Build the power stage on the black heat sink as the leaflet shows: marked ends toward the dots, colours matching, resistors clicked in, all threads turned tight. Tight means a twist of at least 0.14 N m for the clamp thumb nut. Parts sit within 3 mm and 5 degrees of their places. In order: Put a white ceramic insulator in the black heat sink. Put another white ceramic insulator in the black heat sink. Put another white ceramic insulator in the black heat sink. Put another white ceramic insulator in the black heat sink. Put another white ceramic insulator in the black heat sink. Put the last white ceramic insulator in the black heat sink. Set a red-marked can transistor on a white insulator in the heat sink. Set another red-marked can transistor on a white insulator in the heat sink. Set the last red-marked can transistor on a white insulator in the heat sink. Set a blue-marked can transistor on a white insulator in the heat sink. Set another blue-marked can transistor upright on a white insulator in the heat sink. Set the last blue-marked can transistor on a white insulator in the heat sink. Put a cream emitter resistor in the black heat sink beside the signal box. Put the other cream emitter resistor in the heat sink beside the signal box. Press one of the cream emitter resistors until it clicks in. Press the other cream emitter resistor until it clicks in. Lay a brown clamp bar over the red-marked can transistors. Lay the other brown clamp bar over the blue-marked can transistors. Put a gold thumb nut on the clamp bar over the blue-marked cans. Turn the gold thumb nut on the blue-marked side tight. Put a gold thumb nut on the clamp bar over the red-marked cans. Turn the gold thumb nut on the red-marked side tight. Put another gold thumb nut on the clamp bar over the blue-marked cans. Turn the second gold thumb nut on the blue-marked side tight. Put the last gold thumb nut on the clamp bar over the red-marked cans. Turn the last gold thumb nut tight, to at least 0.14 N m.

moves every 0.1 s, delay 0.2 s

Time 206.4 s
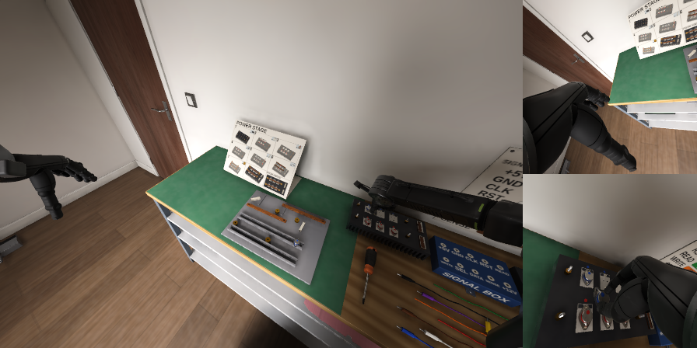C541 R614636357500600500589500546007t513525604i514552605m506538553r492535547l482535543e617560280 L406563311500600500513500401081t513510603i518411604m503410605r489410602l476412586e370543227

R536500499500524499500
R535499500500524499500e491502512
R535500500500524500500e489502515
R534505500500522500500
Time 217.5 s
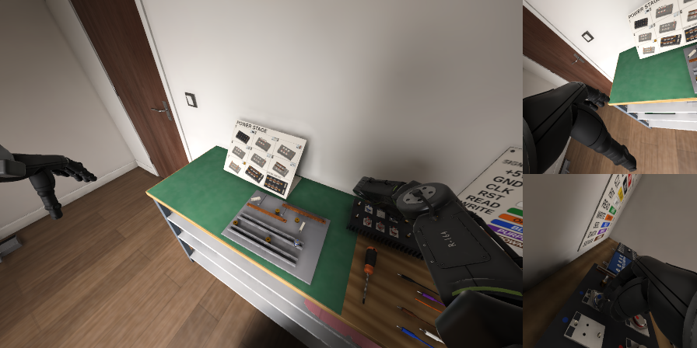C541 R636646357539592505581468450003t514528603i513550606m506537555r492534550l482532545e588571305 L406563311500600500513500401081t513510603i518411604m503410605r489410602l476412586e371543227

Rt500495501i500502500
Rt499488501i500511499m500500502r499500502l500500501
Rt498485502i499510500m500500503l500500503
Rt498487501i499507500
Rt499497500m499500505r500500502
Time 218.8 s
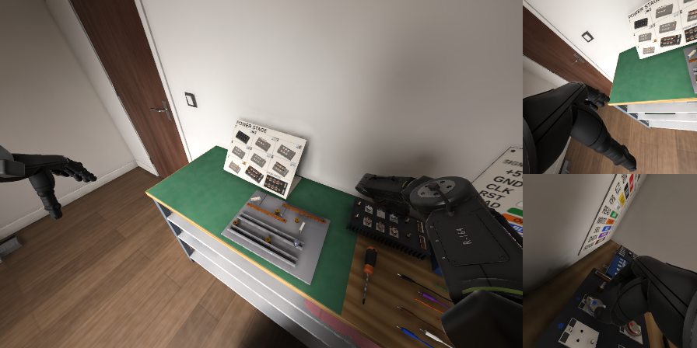C541 R635641357536593506585470456018t513518604i513560605m506536562r492534555l482532550e595563303 L406563311500600500513500401081t513510603i518411604m503410605r489410602l476412586e371543226

R499499500494479508500e523492481
R500499500494478507500
R500499500493478507500
R500499500493478506500e518499483
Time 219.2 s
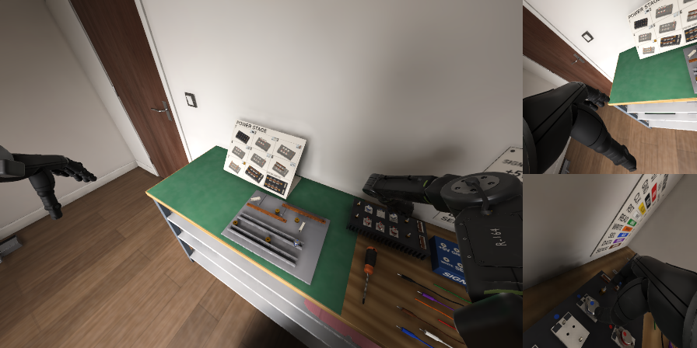C541 R635640357526596507595476479018t513518604i513560605m506536562r492534555l482532550e603558297 L406563311500600500513500401081t513510603i518411604m503410605r489410602l476412586e370543227

R499499500492479506500e517501481
R499499500492479505500
R500499500492478505500e514503484
R500499500492478504500
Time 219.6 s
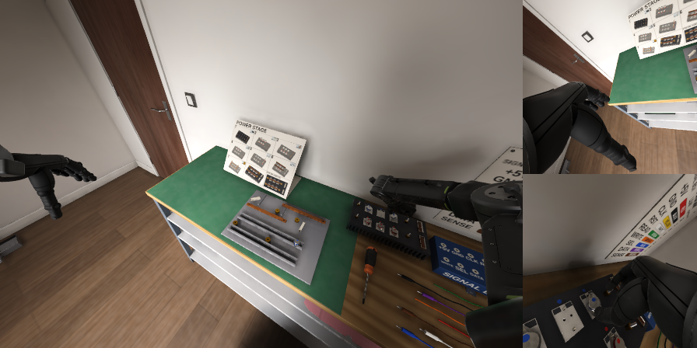C541 R635640358517598504598483505018t513518604i513560605m506536562r492534555l482532550e609558291 L406563311500600500513500401081t513510603i518411604m503410605r489410602l476412586e370543227

R500499500492478504500e511504487
R499499501491478503500
R499499501491478502500
R498499501491478501500
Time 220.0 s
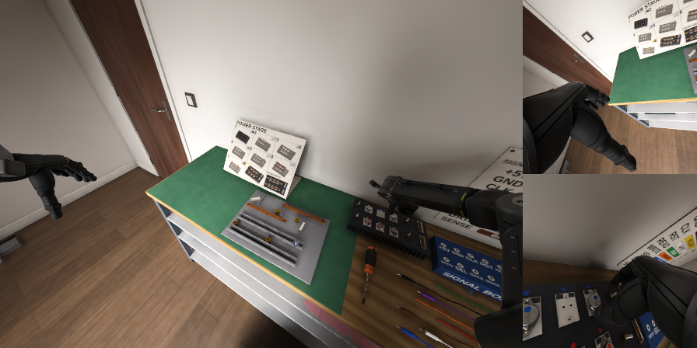C541 R634640358512599498594489532018t513518604i513560605m506536562r492534555l482532550e613559286 L406563311500600500513500401081t513510603i518411604m503410605r489410602l476412586e370543227

R499499500491479501500
R499499500491479501500
R498499500491478500500
R498499500491478499500
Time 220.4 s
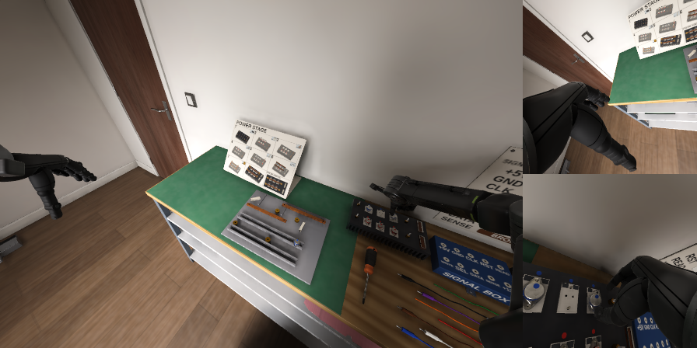C541 R634640358512599490583496555018t513518604i513560605m506536562r492534555l482532550e614558284 L406563311500600500513500401081t513510603i518411604m503410605r489410602l476412586e370543227

R498500500491478498500
R498500501491479498500
R498500500492479498500
R498499500492478497500
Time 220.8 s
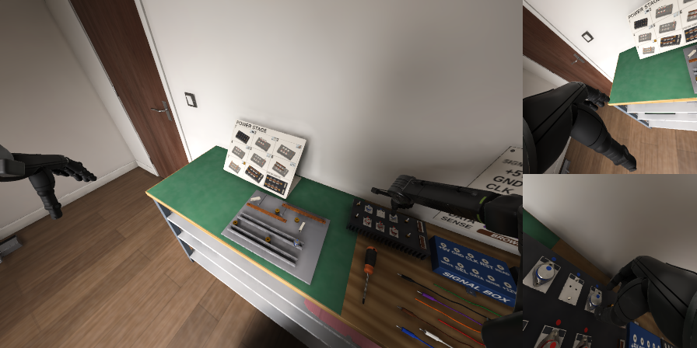C541 R633640359517597483566502575018t513518604i513560605m506536562r492534555l482532550e615558283 L406563311500600500513500401081t513510603i518411604m503410605r489410602l476412586e370543227

R498499500492478496500
R497499500492478496500
R497499500493478496500
R497500500493478495500
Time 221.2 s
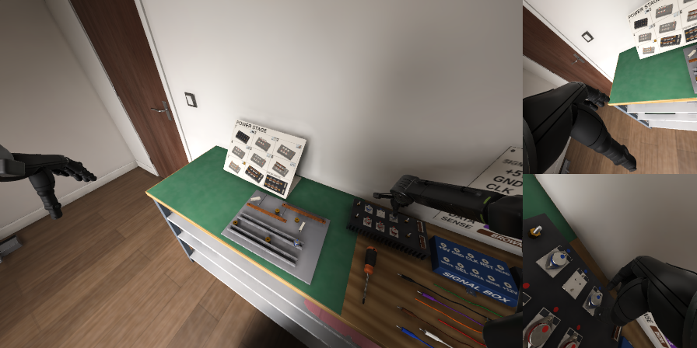C541 R633640359526594479545508589018t513518604i512560605m506536562r492534555l482532550e616557282 L406563311500600500513500401081t513510603i518411604m503410605r489410602l476412586e370543227

R498500499493479495500
R498501499494480495500
R498503499495483495500
R498507499497487496500
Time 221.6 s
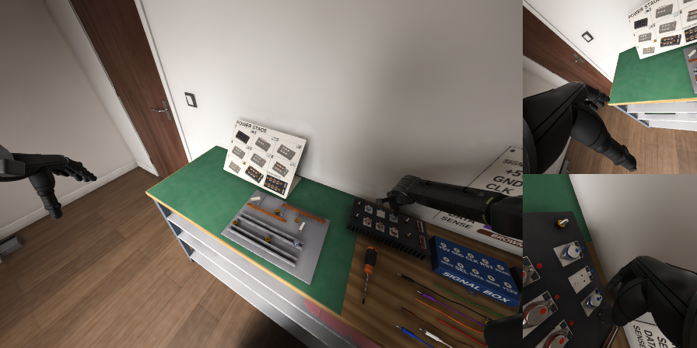C541 R632640359536591478522514597018t513518604i513560605m506536562r492534555l482532550e616557281 L406563311500600500513500401081t513510603i518411604m503410605r489410602l476412586e370543227

R499508499498492498500
R499507499499495499500
R500504499
R499502499
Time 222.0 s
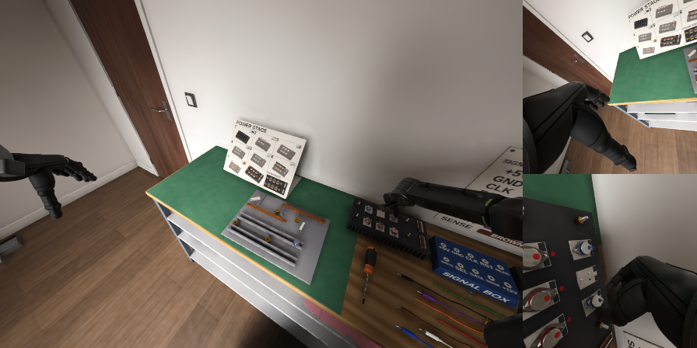C541 R632642359543588481508517598018t513518604i513560605m506536562r492534555l482532550e616558282 L406563311500600500513500401081t513510603i518411604m503410605r489410602l476412586e370543227

hold
hold
hold
R502501499499500503500
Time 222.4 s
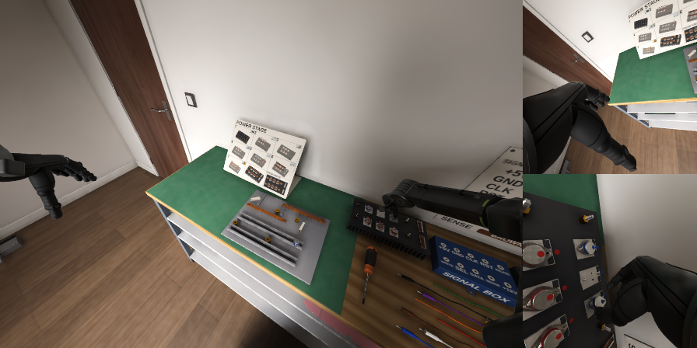C541 R632643359543588481507518598018t513518604i512560605m506536562r492534555l482532550e616558282 L406563311500600500513500401081t513510603i518411604m503410605r489410602l476412586e370543227

R505502499499500506500
R507503499499500508500
R507502499499500508500
R506504498
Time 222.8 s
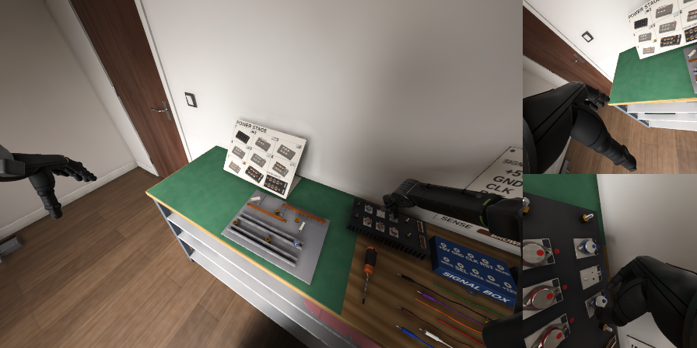C541 R633644359539590480506519598018t513518604i513560605m506536562r492534555l482532550e615559282 L406563311500600500513500401081t513510603i518411604m503410605r489410602l476412586e370543227

R504505498
R503506497
R503506498
R502505498
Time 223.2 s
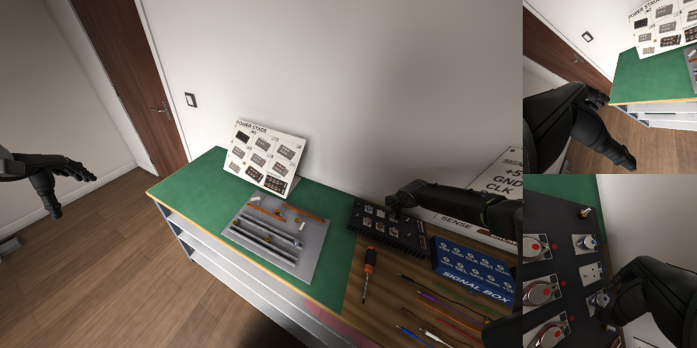C541 R635646359535592479505520598018t513518604i512560605m506536562r492534555l482532550e615560282 L406563311500600500513500401081t513510603i518411604m503410605r489410602l476412586e370543227

R501503498
hold
R500500498
hold
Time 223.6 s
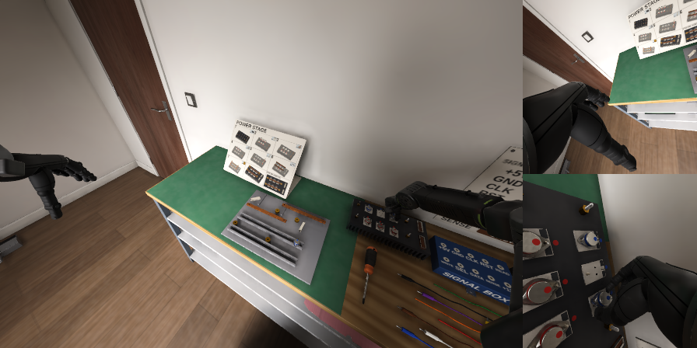C541 R635647359535592479505520598018t513518604i512560605m506536562r492534555l482532550e615561283 L406563311500600500513500401081t513510603i518411604m503410605r489410602l476412586e370543227

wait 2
R501500498502499500500t500502500i500498500
R501500498504498500500t501504500i501495499
Rt501513498i502486497m500500498r500500499l501501499
Rt502522493i503476492m500500497r500500497l501500498
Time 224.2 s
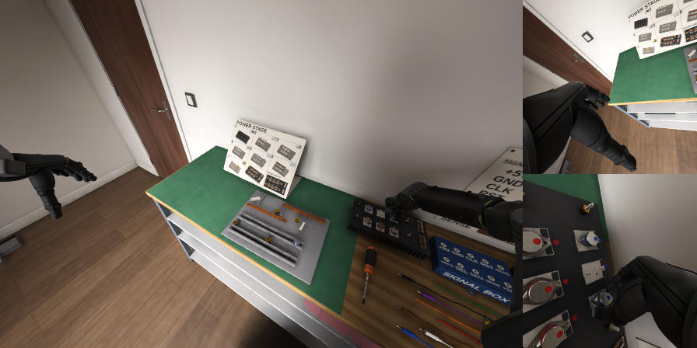C541 R636647359535592482504518598016t513519604i513560605m506536562r492534555l482532550e616561282 L406563311500600500513500401081t513510603i518411604m503410605r489410602l476412586e371543227

Rt502523492i503478492l501500498
R500500499t499494501i499507501m500500502r500500502l500500501
Rt499492502i500508502m500500502r500500502
Rt499491502i500509502
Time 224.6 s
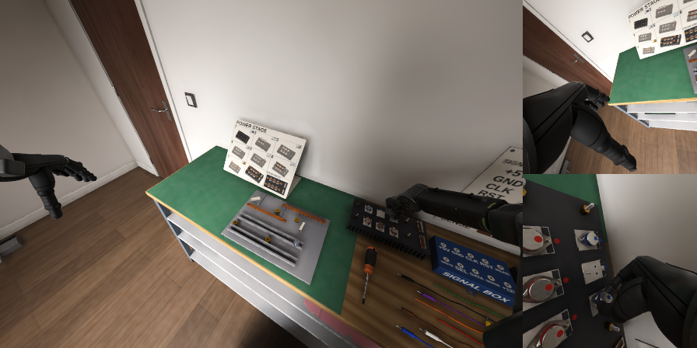C541 R636647359535592483503517599006t514526603i513553604m506536560r492534553l482533548e616561281 L406563311500600500513500401081t513510603i518411604m503410605r489410602l476412586e370543227

Ri500505501m499500501r500500501l500500501
Rt500499500
Rt500502499
hold
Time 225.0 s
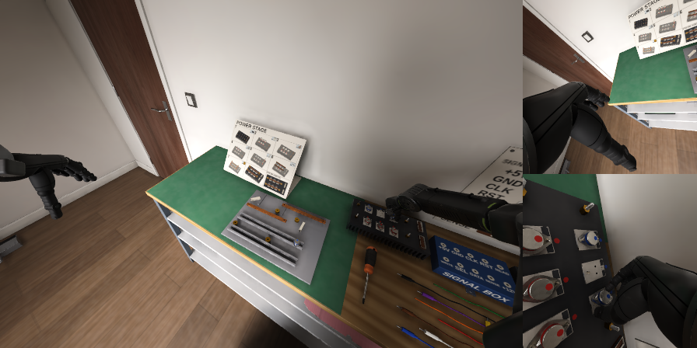C540 R636647359535592483503517599017t512518605i513559605m505536562r492534555l482533550e616561282 L406563311500600500513500401081t513510603i518411604m503410605r489410602l476412586e371543227

Rt500507500i500496500
Rt500505500i500495500
Rt500505500i500495500
Rt500505500i500494500
Rt500502499i500497499
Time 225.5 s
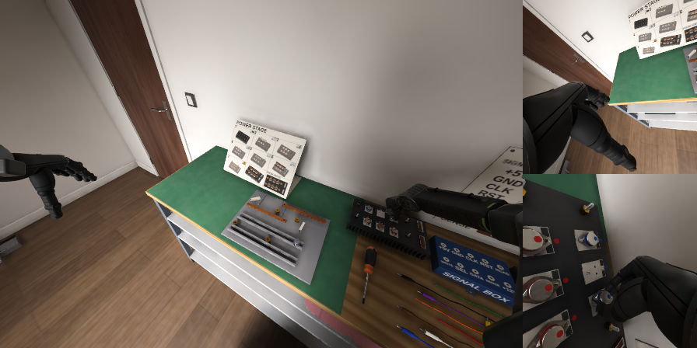C541 R636647359535592483503517599010t513524605i513555606m505536562r492534556l482533550e616561281 L406563311500600500513500401081t513510603i518411604m503410605r489410602l476412586e370543227

Rt501507498i501493498m500500499r500500499l500500499
Rt501507498i501492498m500500497r500500498l500500498
Rt501508498i502492498r500500497l501500498
Rt501509498i502491497m500500497l501500498
Rt501510497i502489496m500500497r500500498l501500498
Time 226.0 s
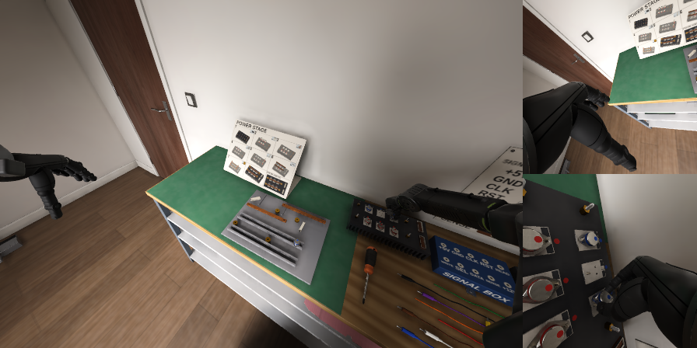C541 R636647359535592483503517599007t513525604i513553605m505536561r492534554l482533549e616561281 L406563311500600500513500401081t513510603i518411604m503410605r489410602l476412586e370543227

Rt501511497r500500498
Rt501512497i501489497m500500497r500500498l500500498
hold
R500499499m500500497r500500498l500500498
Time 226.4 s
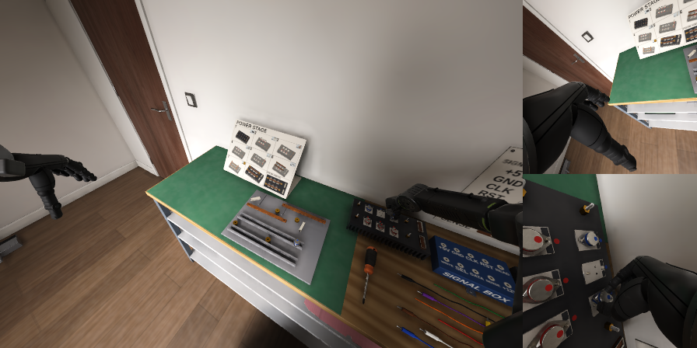C541 R636647359535592483503517599006t513526604i513553605m505537557r492533551l483533546e616561281 L406563311500600500513500401081t513510603i518411604m503410605r489410602l476412586e371543227

R500498499
R500497499
R499495500t501507498i501492498m500501498r500501498l500501499
R499493500501499502500t501504499i501495499m500501499r500501499
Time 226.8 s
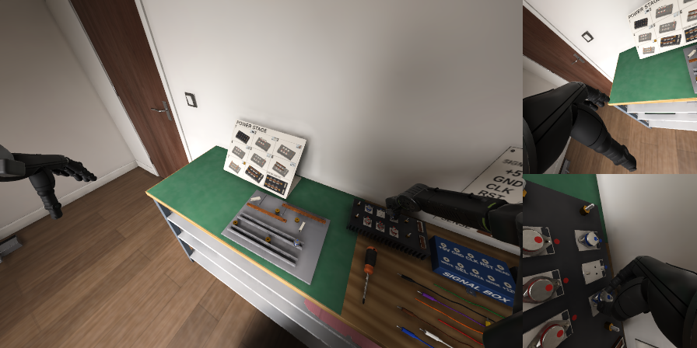C541 R636647359535592483503517599006t513526604i513553605m505537554r492533549l482533545e616560281 L406563311500600500513500401081t513510603i518411604m503410605r489410602l476412586e370543227

R498493499502497503500m500501501l500501500
R499495498503494505500m500500502r499501501
R501497498504492508500
R503498497504489511500
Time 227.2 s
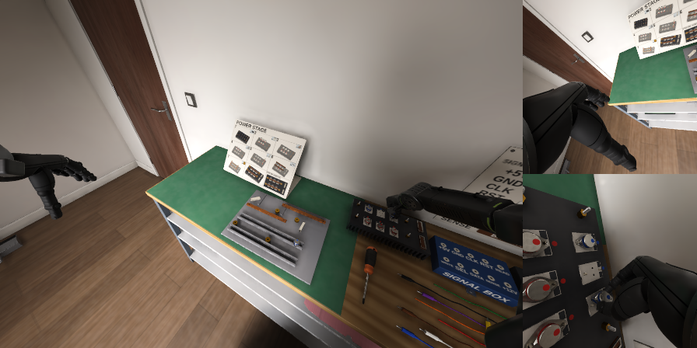C541 R635645359533593486500515599007t513526604i513554606m505537554r492534549l482534544e617560279 L406563311500600500513500401081t513510603i518411604m503410605r489410602l476412586e370543227

R505499497505487513500
R506498497505486514500
R506498497505485514500
R506498498505484514500i500493498m500500501l500500501
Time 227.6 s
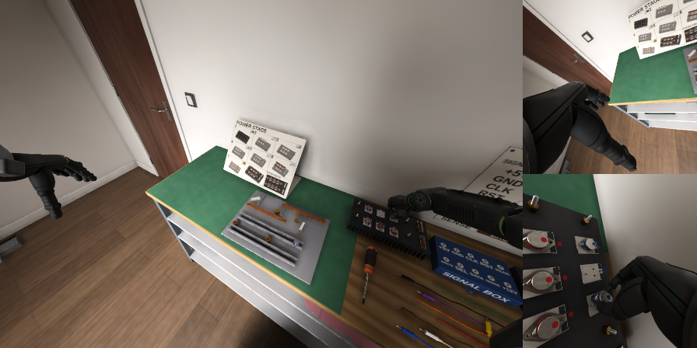C541 R636645358521598494484510598007t513526604i513554606m505537555r491535549l482534544e619562276 L406563311500600500513500401081t513510603i518411604m503410605r489410602l476412586e370543227

R504498499505484514500t500507498i500492497
R503498499504486513500t500508498i501491497m500500499r500501499l500501500
R502498499503488511500t501510497i502490497r500501498l500501499
R502498499502490509500t501511497i502490497m500501498l500501498
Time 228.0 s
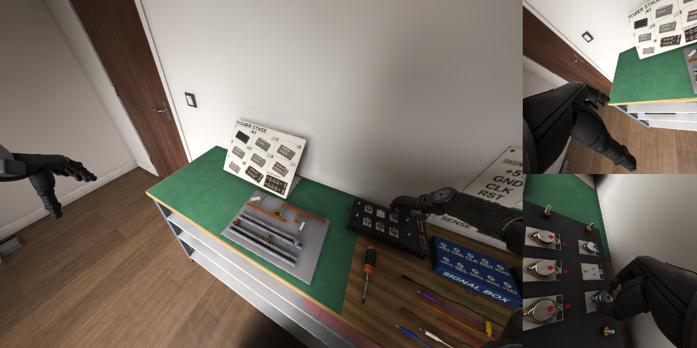C541 R638645358505600500467502594007t513526605i513553605m505537555r491535549l482534545e617568277 L406563311500600500513500401081t513510603i518411604m503410605r489410602l476412586e370543227

R501499498501493506500t501512496i502489496
R500499498501496504500t501510497i501490497r500500499
R499500498500498502500t500506498i500494498
Rt500505499i500495499m500499501r500500501l501499501
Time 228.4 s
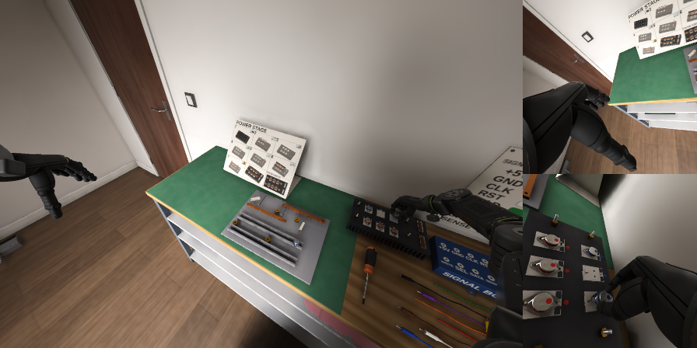C541 R638645358497600502458497591007t513526604i513553605m505538553r491536548l481535543e613573281 L406563311500600500513500401081t513510603i518411604m503410605r489410602l476412586e370543227

hold
Rm500499502r500499502l501499502
hold
hold
R500499499500498500500
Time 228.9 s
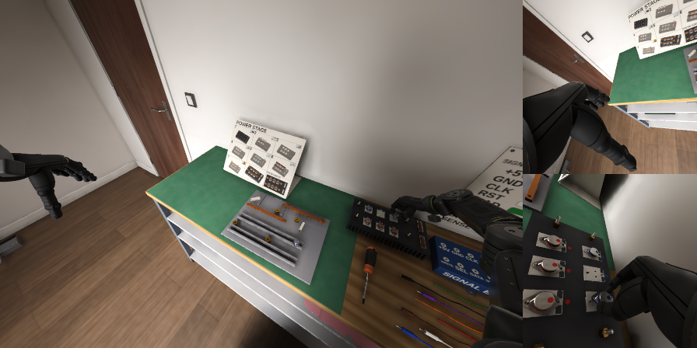C541 R638645358496600502458497590007t513526605i513553605m505537555r491535549l482534545e612574282 L406563311500600500513500401081t513510603i518411604m503410605r489410602l476412586e370543227

R500499500500497500500
R500499500500496501500
R499499500499496501500
R498499499
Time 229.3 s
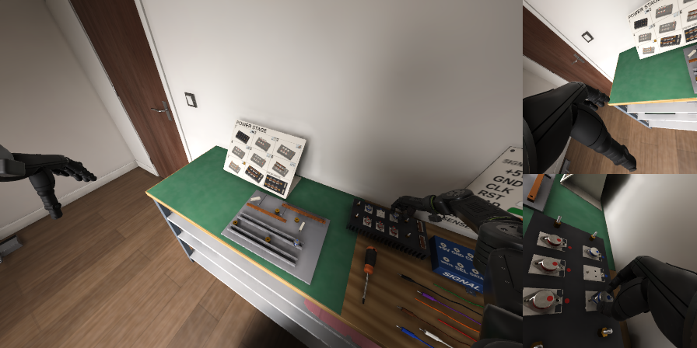C541 R638645358495600502455497589007t513526605i513553605m505537555r491535550l482534545e610575285 L406563311500600500513500401081t513510603i518411604m503410605r489410602l476412586e370543227

hold
Re494503505
hold
hold
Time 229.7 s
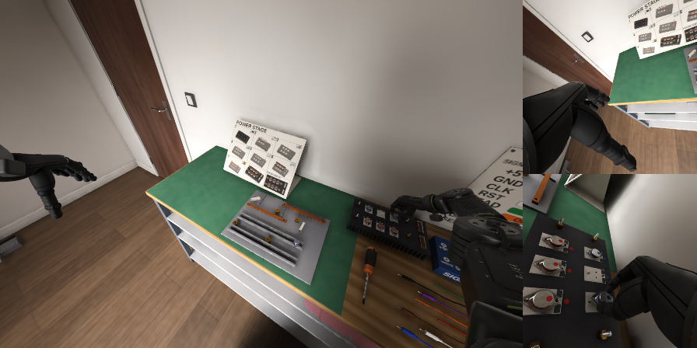C541 R638645358495600501453497588007t513526605i513553605m505537555r491535550l482534545e605578289 L406563311500600500513500401081t513510603i518411604m503410605r489410602l476412586e370543227

hold
hold
R499501498
R499502498e502499497
R498503498e500502499
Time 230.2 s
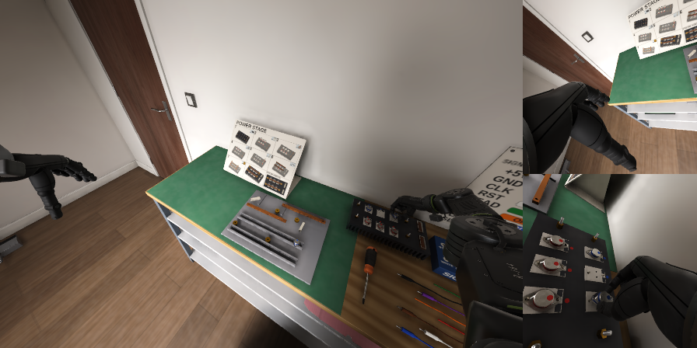C541 R638645358495600501453497588007t513526605i513553605m505537555r491535550l482534545e604578290 L406563311500600500513500401081t513510603i518411604m503410605r489410602l476412586e370543227

R498504498e495503502
Re493504504
hold
hold
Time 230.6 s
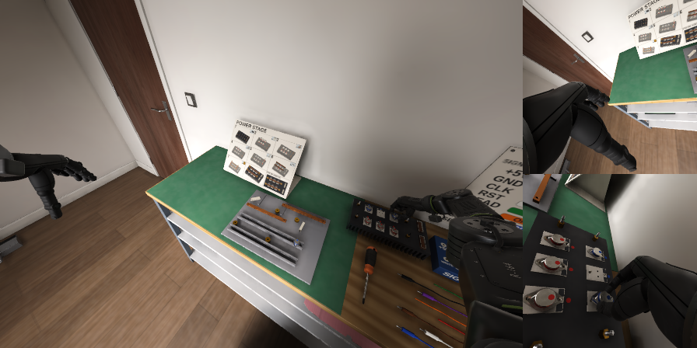C541 R637647358495600501453497588007t513526605i513553605m505537555r491535550l482534545e604579290 L406563311500600500513500401081t513510603i518411604m503410605r489410602l476412586e370543227

hold
hold
R500495499e511493490
R500491498e521487481
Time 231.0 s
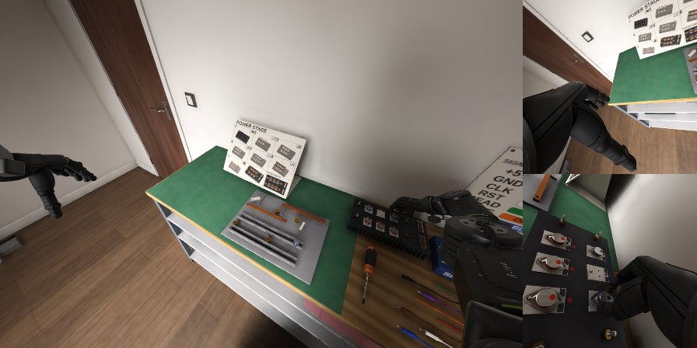C541 R637647358495600501453497588007t513526605i513553605m505537555r491535550l482534545e603579290 L406563311500600500513500401081t513510603i518411604m503410605r489410602l476412586e370543227

R500489498e521486480
R499490498501500500500e514491486
R499494498
hold
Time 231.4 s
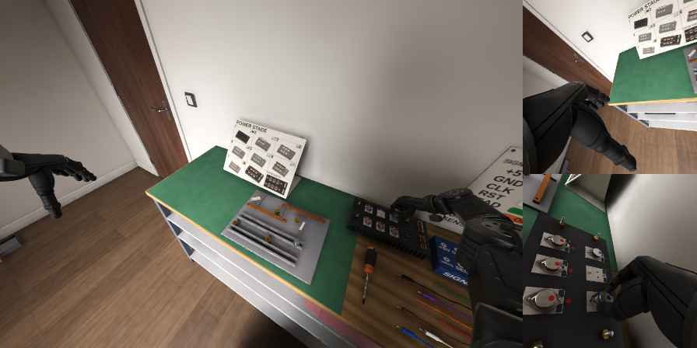C541 R638645358495600500453497588007t513526605i513553605m505537555r491535550l482534545e610575285 L406563311500600500513500401081t513510603i518411604m503410605r489410602l476412586e370543227

R499498499
hold
hold
hold
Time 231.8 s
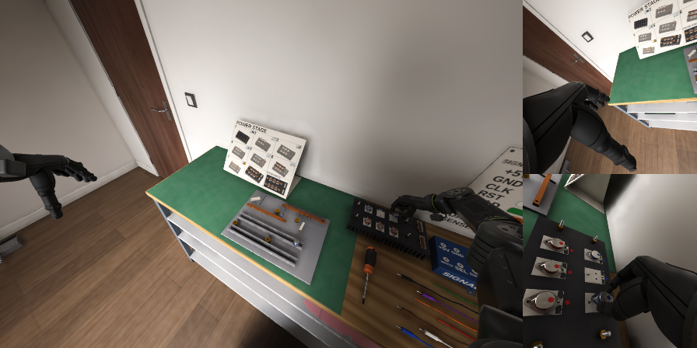C541 R637644358495600501453497588007t513526605i513553605m505537555r491535550l482534545e610575284 L406563311500600499513499401081t513510603i518411604m503410605r489410602l476412586e370543227

R500502499501501500500
R501505500501502501500
R500505500
hold
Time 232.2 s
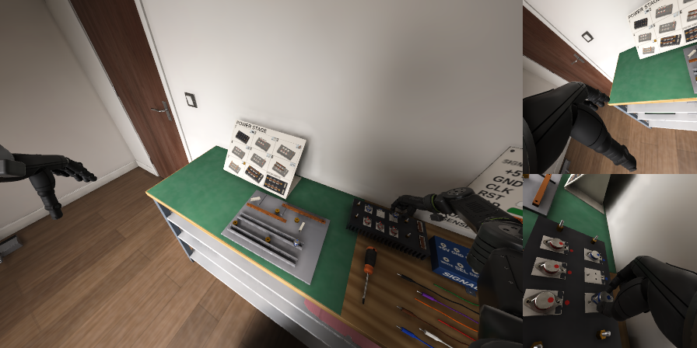C541 R638644358495600502454496589007t513526605i513553605m505537555r491535550l482534545e609576285 L406563311500600500513500401081t513510603i518411604m503410605r489410602l476412586e370543227

hold
hold
hold
hold
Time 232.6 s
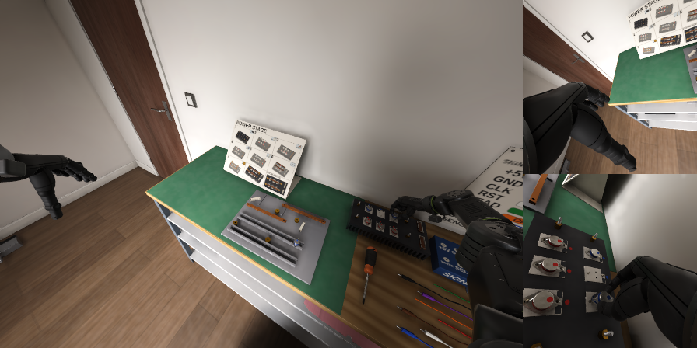C541 R638646358494600502455495589007t513526605i513553605m505537555r491535550l482534545e608577286 L406563311500600500513500401081t513510603i518411604m503410605r489410602l476412586e370543227

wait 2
R499501499500500499500
R499503499
R499505498
R499506498
R499505498
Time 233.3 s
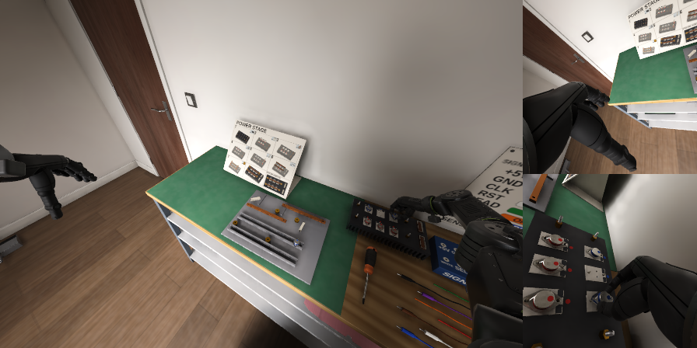C541 R638647358495600502455496589007t513526605i513553605m505537555r491535550l482534545e607578287 L406563311500600500513500401081t513510603i518411604m503410605r489410602l476412586e370543227

R498504498
hold
Rt500506498i501493498
Rt501507498i502492498
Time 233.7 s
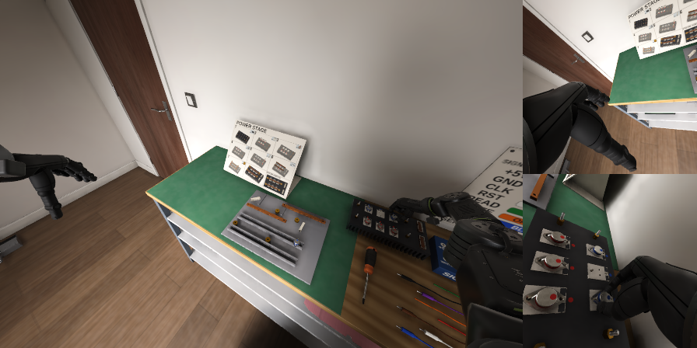C540 R638648358495600502455496589007t512526604i513554605m505537555r491535550l482534545e605579289 L406563311500600500513500401081t513510603i518411604m503410605r489410602l476412586e371543227

Rt501508497i501490497m500501499r500501499l500501499
Rt501510498i501489497m500501498r500501498
Rt501511497i501488496l500501498
Ri502488496
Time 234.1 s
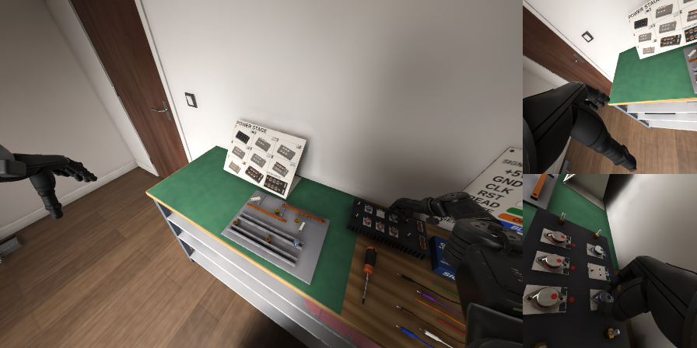C540 R638648358495600502455496589007t512526604i513553605m505538554r491536549l482535544e605579289 L406563311500600500513500401081t513510603i518411604m503410605r489410602l476412586e370543227

Rm500500499
R499500499t501506499i501494499
R499497498t500501500i500501500m500500501l500500501
R499495497t500499500m500500501
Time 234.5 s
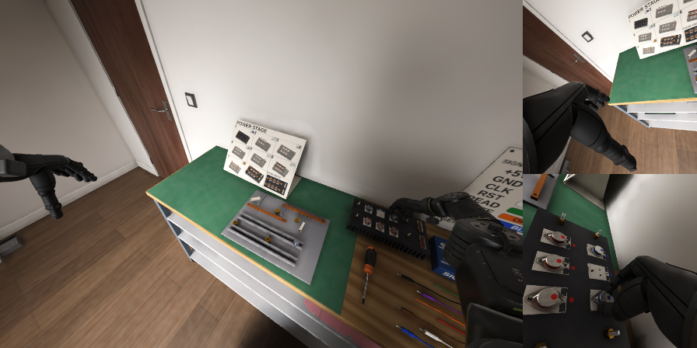C540 R638648358495600502455496589007t512526604i513553605m505538553r491536548l482535543e605579289 L406563311500600500513500401081t513510603i518411604m503410605r489410602l476412586e371543227

Rt500498500i500502500
R499495497t500498500i500502500
R499495498t500497500i500503500
R498494498t501496500i500503500m500500502r500500501l501499502
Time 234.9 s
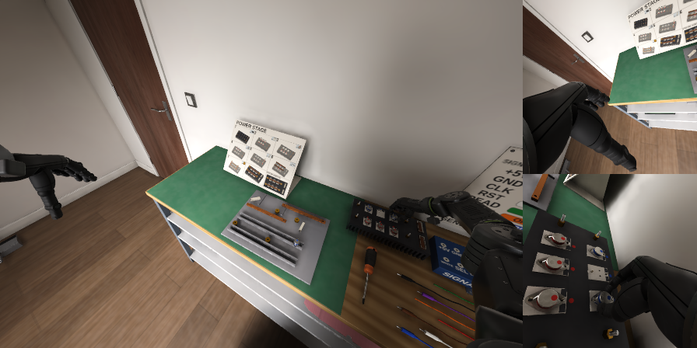C541 R637647358495600502455496589010t512524604i513555606m505538554r491536548l481535544e610577284 L406563311500600500513500401081t513510603i518411604m503410605r489410602l476412586e370543227

R499492499
R500492498m500499506r500498505l500499502
Ri500501500m500499506r500499504l500498503
Rm500499504r500500502
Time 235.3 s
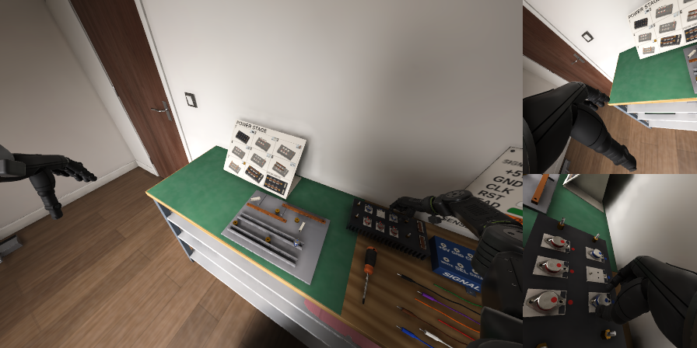C541 R637645358495600502455496589015t512520604i513558606m505537556r492535550l482534546e612575282 L406563311500600500513500401081t513510603i518411604m503410605r489410602l476412586e370543227

R499498499m500500503r500500502l501499502
Rl501500501
Rl501500501
R499498499t500498500i500501500r500500502l500500501
R497490498l500500501
R491481497i500501500
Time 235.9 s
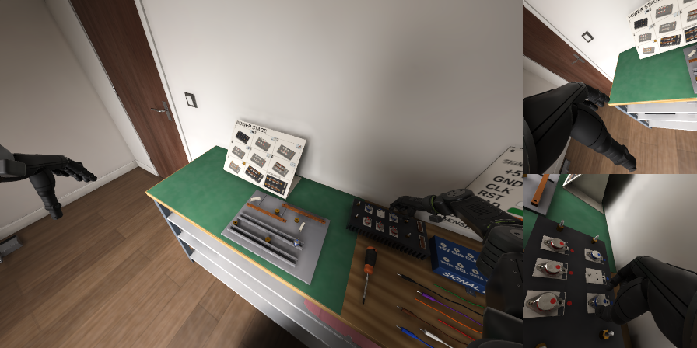C541 R637645358495600502455496589015t512520604i513559606m505536562r492534554l482532549e612575281 L406563311500600500513500401081t513510603i518411604m503410605r489410602l476412586e370543227

R476478494500499500500
R461481490500498500500
R447487486500498500500
R439493485500498500500
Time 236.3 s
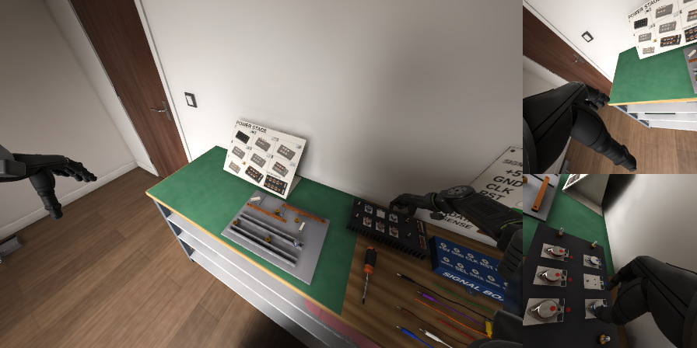C541 R633639357495600502454496589018t512518604i513560606m505537562r492534555l482532550e619568273 L406563311500600500513500401081t513510603i518411604m503410605r489410602l476412586e370543227

R435497484500497500500
R434498485500497500500
R435499485500497500500
R435499485500497500500
